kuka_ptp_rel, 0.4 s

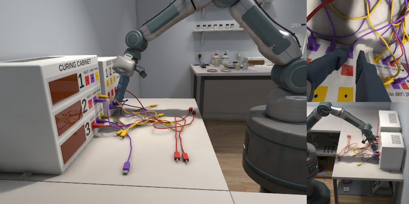R joints -19 37 86 20 40 -22, 670 276 90, 23 32 -92, -48 86 17, 21. Torso joints 38. Base. Camera 164 904 314, 45 -84 -30, -88 -47 -3

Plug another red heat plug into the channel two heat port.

PTP_REL {A1 -3.98, A2 -1.03, A3 -4.09, A4 -5.51, A5 17.22, A6 -10.49}
